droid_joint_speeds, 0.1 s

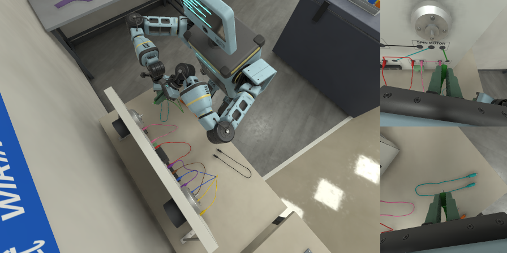R joints 124 35 -101 121 89 -85 119, 419 -136 186, 12 -8 -99, -55 -84 0, 12. L joints 115 24 -65 121 56 -101 72, 495 41 386, 73 -17 -67, -23 -97 0, 11. Torso joints 445. Base. Camera 624 494 1133, -22 -30 -93, -80 60 -1

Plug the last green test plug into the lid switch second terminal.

[0.03, -0.31, -0.19, -0.01, -0.79, -0.02, -0.23, 1.00, -0.25, 0.27, -0.14, 0.26, -0.30, 0.00, 0.19, 1.00, 0.000, 0.000, 0.000, 0.00]
